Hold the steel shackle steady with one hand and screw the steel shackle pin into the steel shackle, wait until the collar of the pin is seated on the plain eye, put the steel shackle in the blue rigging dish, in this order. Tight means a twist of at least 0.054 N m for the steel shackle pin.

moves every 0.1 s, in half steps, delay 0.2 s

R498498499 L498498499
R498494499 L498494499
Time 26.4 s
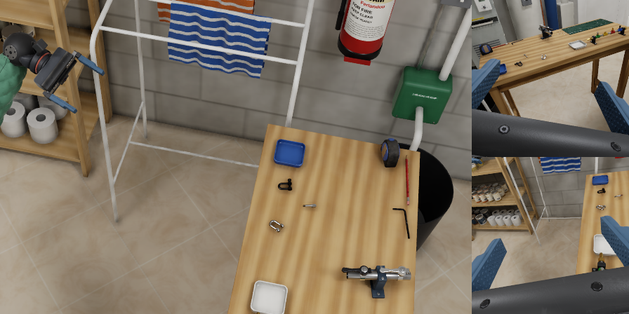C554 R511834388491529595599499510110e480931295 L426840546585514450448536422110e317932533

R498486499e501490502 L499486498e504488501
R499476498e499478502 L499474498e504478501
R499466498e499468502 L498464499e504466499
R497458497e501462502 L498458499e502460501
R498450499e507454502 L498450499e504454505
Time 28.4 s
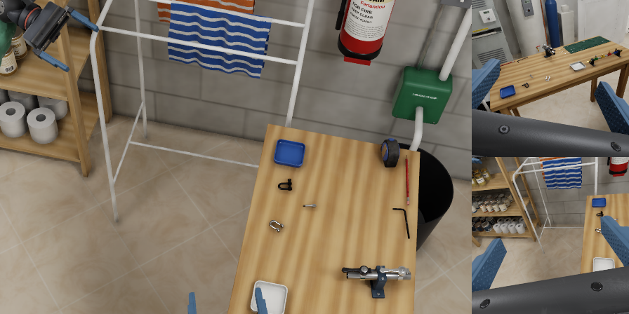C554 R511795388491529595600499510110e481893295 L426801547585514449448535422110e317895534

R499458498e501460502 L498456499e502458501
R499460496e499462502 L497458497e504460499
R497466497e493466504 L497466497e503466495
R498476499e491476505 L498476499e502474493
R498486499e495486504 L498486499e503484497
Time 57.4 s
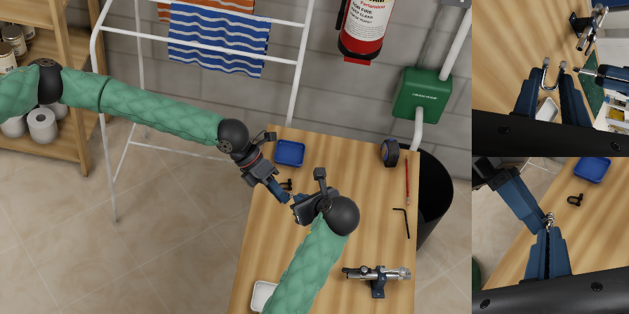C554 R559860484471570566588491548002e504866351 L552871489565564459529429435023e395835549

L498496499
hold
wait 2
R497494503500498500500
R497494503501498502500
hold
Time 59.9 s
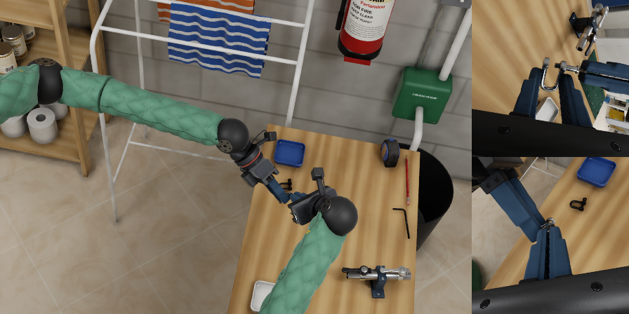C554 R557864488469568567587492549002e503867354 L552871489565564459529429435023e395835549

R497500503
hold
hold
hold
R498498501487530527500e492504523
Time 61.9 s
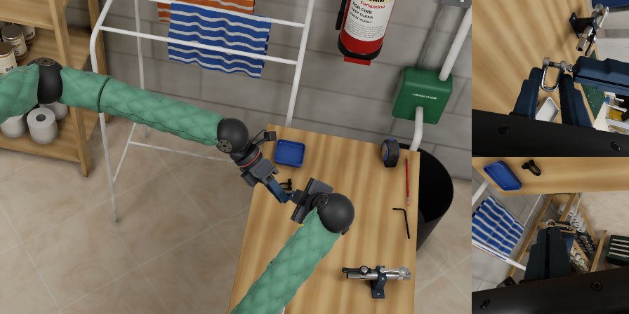C554 R557865489470570565450546427002e491876370 L552871489565564460529430435023e395835549

R496496501469570565500
R496496501471568565500
R496496501469570567500e480498552
R498498501469568565500
R496496501474562560500
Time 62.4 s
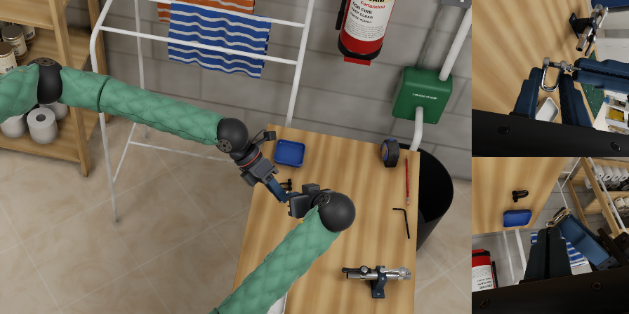C554 R557865489469570564405481474002e484879379 L552871489565564460529429435023e395835550

R498496501476556553500e479494550
R498496501481542541500e477492557
R496496501491520519500
hold
hold
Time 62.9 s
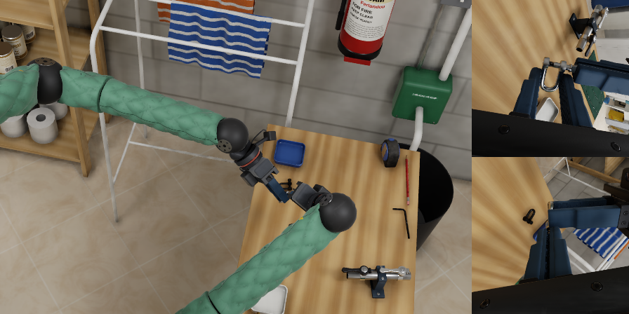C554 R556865489468569564426439528002e477880392 L552871489566564460529429436023e395835549

R499496498502500499517
hold
R498496501500498500500
hold
hold
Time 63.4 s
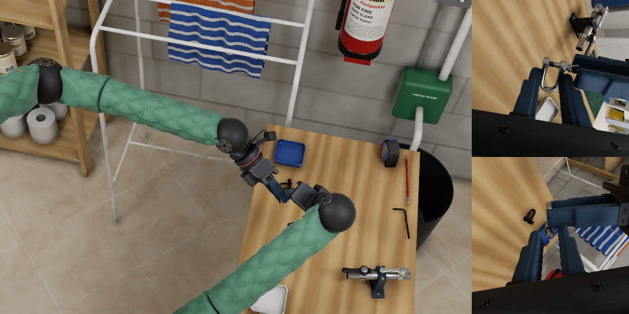C554 R556865489468569565426439529019e476880393 L552871489565564459529429435023e395835549

hold
R499496496503498497500
R499496496513472473500
R499498498526442447500e533488470
R499496498533430434500
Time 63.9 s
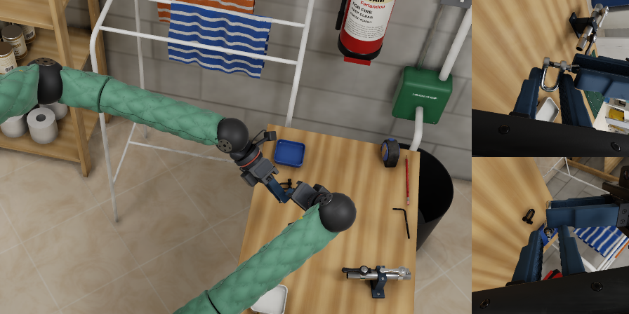C554 R556865489468569565423441525019e476880393 L552871489565564459529429435023e395835549

R498496499532428432500
R499496496532428430500e535486463
R499496496534426432500
R498496499534426432500
R499496498534426430500e531482470
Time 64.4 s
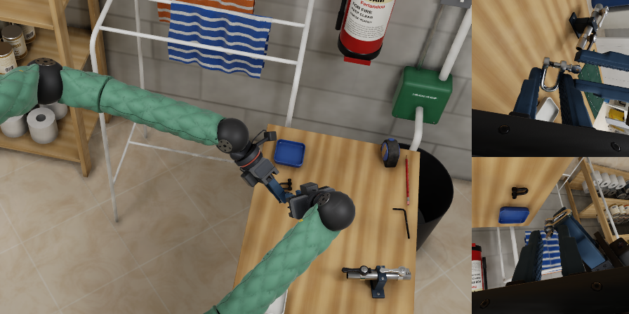C554 R556865489469570564408495461019e484879381 L552871489565564459529429435023e395835549

R499496498534428432500
R498496499534428432500
R498498499532428432500e525482480
R498496499532426432500
R498496499534426430500
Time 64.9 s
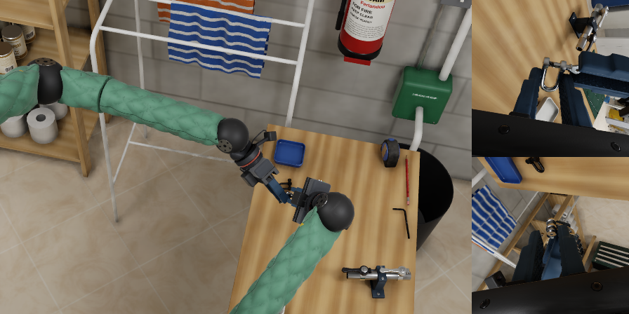C554 R556865489470570565481562424019e491876370 L552871489565564459529429435023e395835549

R498496499534424430500e521482488
R499496498532426432500
R500496500534426432500
R499496498534426430500
R498496499534426430500e515482496
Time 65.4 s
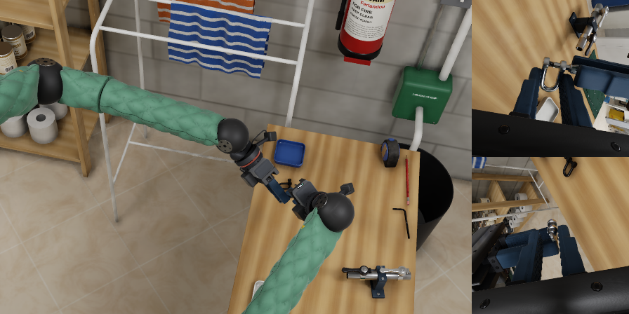C554 R557865489470570565569563465019e497872362 L552871489565564459529429435023e395835549

R498496499534424430500
R496496501532426432500
R498496499532428432500e516484499
R498496499532426430500
R498496501532426430500
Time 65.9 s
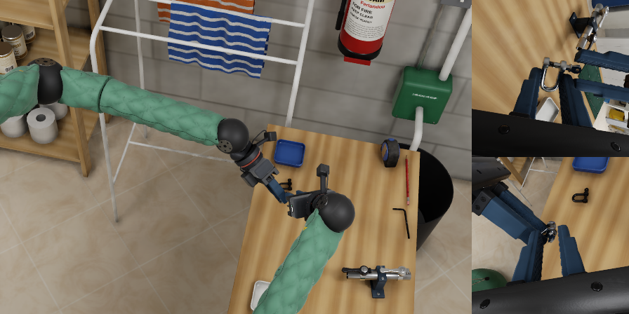C554 R556865489469569566594511532019e502868356 L552871489565564459529429435023e395835549

R500496500534426430500e511484503
R498498499534426430500
R496496501532426430500
R498496501534426430500e512484507
R498496499532428432500
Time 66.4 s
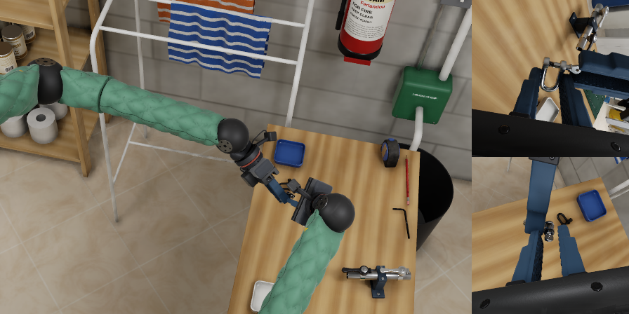C554 R556865489470569566527440576019e505865353 L552871489565564459529429435023e395835549

R496498499534426430500
R498496501531430433500e507488510
R498496501519454457500
R498496501506484486500
hold
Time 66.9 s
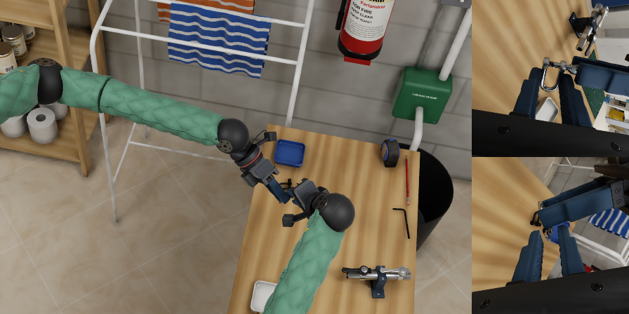C554 R556865489470569566441432544019e507862350 L552871489565564459529429435023e395835549

hold
R497496497
R498496494
hold
R498498499
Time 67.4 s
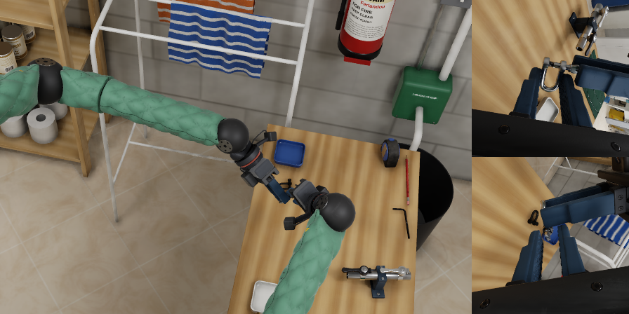C554 R557865489469569565438433541019e508861350 L552871489565564459529429435023e395835549

hold
hold
hold
R498496499502500499481
hold
hold
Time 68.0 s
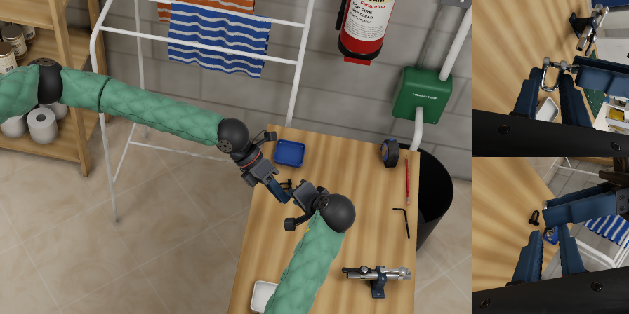C554 R557865489469569566438433541019e508861349 L552871489565564459529429435023e395835549

hold
hold
hold
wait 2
R496496501492518515500
R496496501479548543500
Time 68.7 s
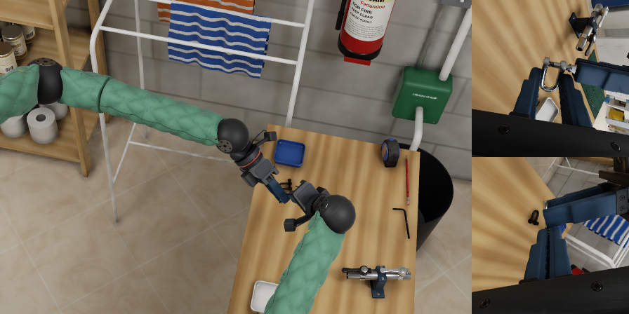C554 R557865489469569566438433541002e507862349 L552871489565564459529429435023e395835549

R496496499471568565500
R498496499468574570500e489512528
R498496501468574570500
R496496501468574570500
R496496501468576570500e489510528
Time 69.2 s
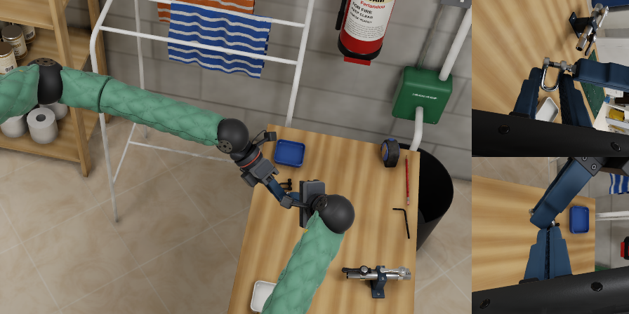C554 R557865488470569566495430571002e506863350 L552871489565564459529429435023e395835549

R498496499468576570500
R498496501470574569500
R498496501469576572500e487510533
R496498499466576570500
R496496499468576570500
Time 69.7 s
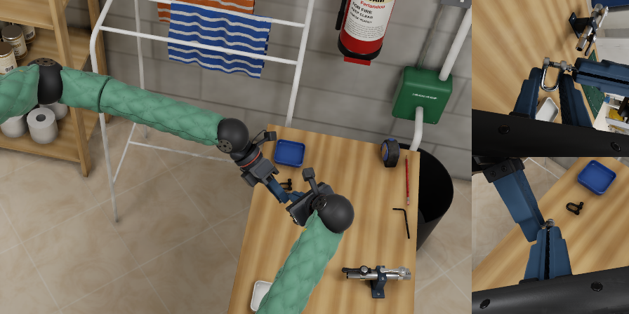C554 R557865489471570566584486552002e503867354 L552871489565564460529429435023e395835549

R498496501468576570500e485510535
R498496501468576570500
R496498501468574570500
R496496499468576570500e484508540
R498496499468576570500
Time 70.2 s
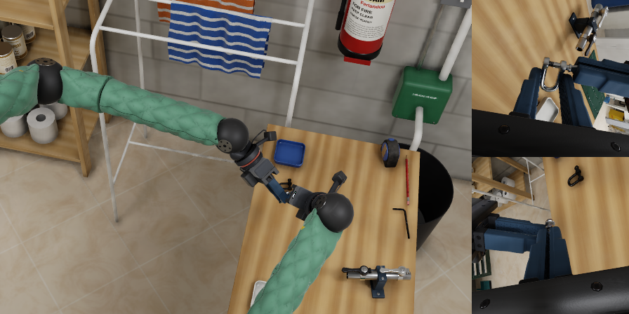C554 R557865489471570565587548487002e499871359 L552871489565564460529429435023e395835549

R496496501468574570500
R498496501469576572500e482508545
R496496501469576572500
R496496499468574570500
R498496499466576570500e480504547
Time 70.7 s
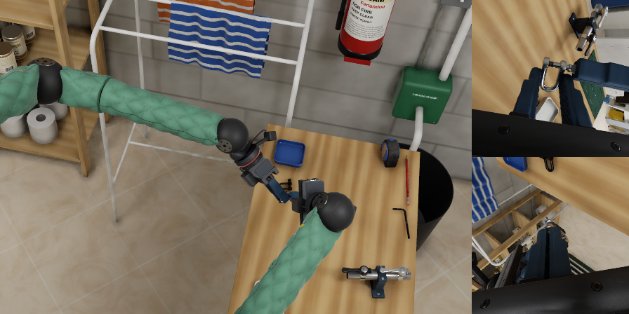C554 R557865489470570565500568426002e493875367 L552871489565564460529429435023e395835549

R498496499468574570500
R496496501470574569500
R498496501468574570500e477502550
R498496499468574570500
R498496501468574570500
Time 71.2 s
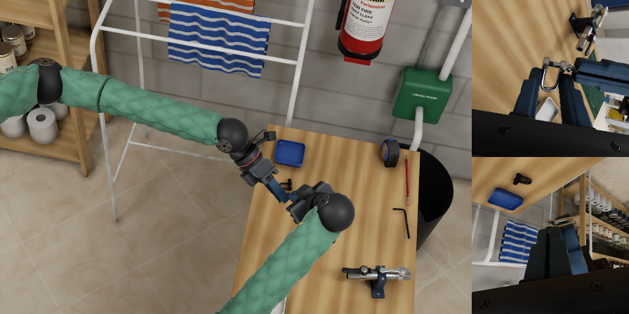C554 R557865489470570565418515445002e486878376 L552871489565564459529429435023e395835549

R498496501469576572500e474498555
R498496499474564560500
R496496499482542539500
R498496499489528526500
R498496499492522523500
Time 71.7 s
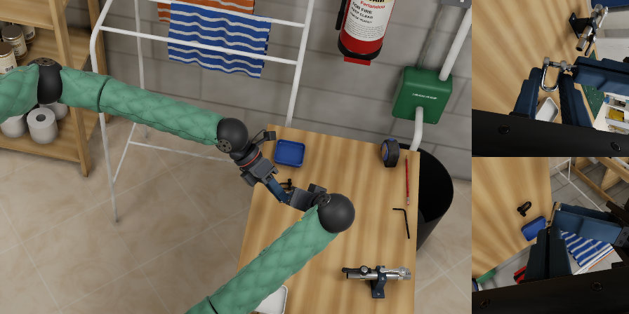C554 R557865489470569565413453510002e478881388 L552871489565564459529429435023e395835550

R499496498490522524500e490488536
R499494498490524522500e469484572
R498494501491522519500e454480594
R494496502e473480564
R496496501
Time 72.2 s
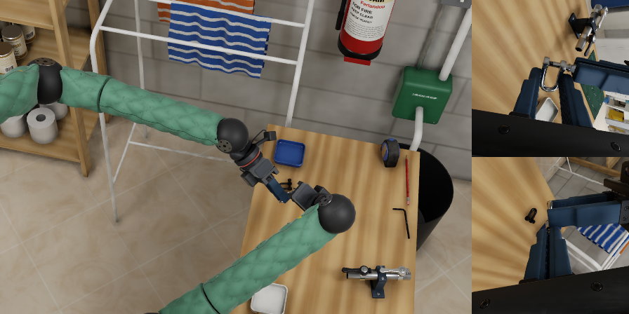C554 R557865489470569566430437534002e472880398 L552871489566564460529429435023e395835549

R499496498500500500500
R499496496 L502498493
hold
R498494499502498499517
hold
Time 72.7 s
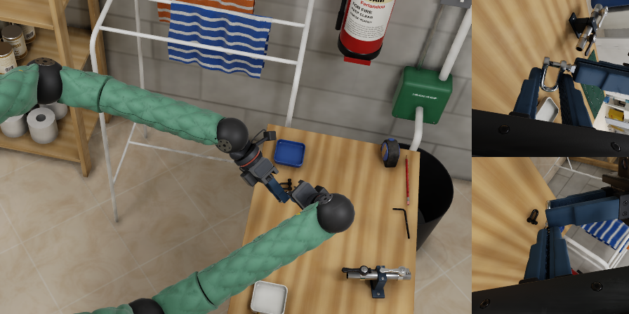C554 R557865489470569565433436537002e467879406 L552871489565564459529429436023e395835549

hold
R498496499
hold
hold
L498496499
hold
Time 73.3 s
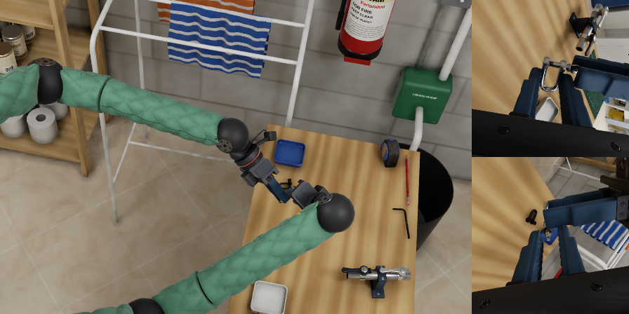C554 R556865489469569565432436536019e467879406 L552871489565564459529429435023e395835549

R499496498504492491500
R499496498517462464500
R499498496528436440500
R500498494532426432500e544498450
R499498496532422430500
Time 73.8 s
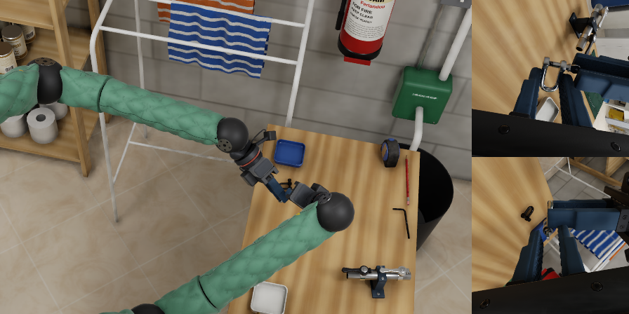C554 R556865489470569565416448517019e469879403 L552871489565564459529429435023e395835549

R499496498534424430500 L499496496
R499496496534424430500e540492453
R499498496534424430500
R499496498532426432500
R499496496534424430500e537484462
